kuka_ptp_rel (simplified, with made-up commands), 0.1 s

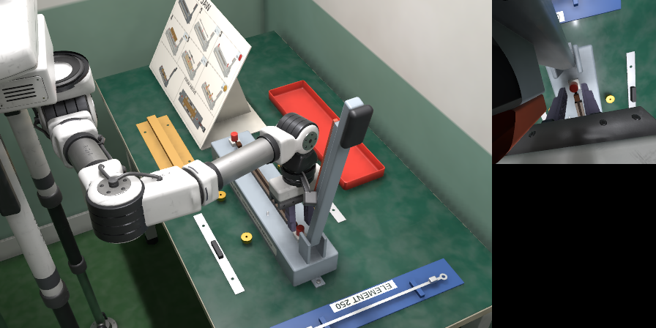R joints 84 99 -93 109 -89 86 -74, 659 -256 108, 2 -11 -99, -99 -16 0, 28. Torso joints 576. Base. Camera 359 -1028 1055, 17 71 -69, 96 -27 -3

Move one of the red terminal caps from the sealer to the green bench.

PTP_REL {A1 -0.06, A2 -0.41, A3 -0.56, A4 0.05, A5 -0.57, A6 -0.38, A7 0.14}
